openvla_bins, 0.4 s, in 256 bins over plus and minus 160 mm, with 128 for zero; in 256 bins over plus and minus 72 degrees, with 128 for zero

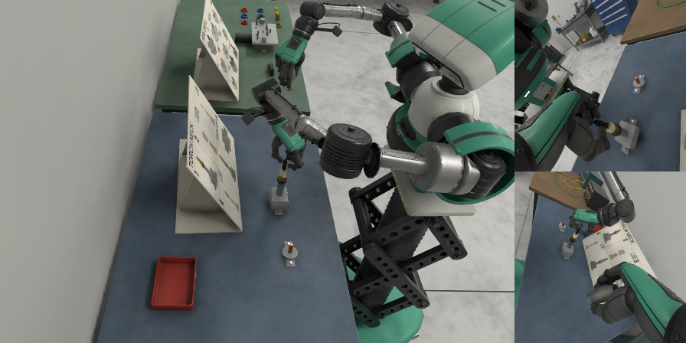R 105 -289 1335, -9 72 69, -56 53 -64, 21, tips 14 29 124, 23 65 125, 6 65 125, -10 43 56, -22 42 51. L 80 -17 1196, -8 72 69, -78 -48 40, 8, tips 17 -30 106, 18 -64 107, 6 -44 74, -10 -40 66, -21 -39 60. Base. Camera 973, 8 -72 -69

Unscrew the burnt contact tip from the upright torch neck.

128 128 128 128 128 128 15 128 128 128 128 128 128 128 128 128 128 128 128 128 128 128 128 127 127 128 128 127 2 128 125 128 129 134 128 128 128 128 128 128 128 128 128 128 128 128 128
